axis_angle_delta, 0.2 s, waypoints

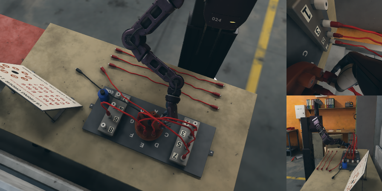R 506 -162 116, 56 -57 -60, 72 69 2, 4, tips 12 27 103, 13 50 105, 5 37 53, -9 36 47, -18 35 43. Base. Camera 854 -160 1178, -40 -10 -91, -22 98 -1

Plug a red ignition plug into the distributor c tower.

position: 0.0 -0.1 -0.3; rotation: -0.83 -0.38 0.41 0.2; gripper: 0.0; thumb: 0.3 2.5 -1.1; index: 0.5 -2.4 -1.2; middle: 0.0 0.0 0.0; ring: 0.0 0.0 0.0; little: 0.0 0.0 0.0
base: 0.0 0.0 0.0
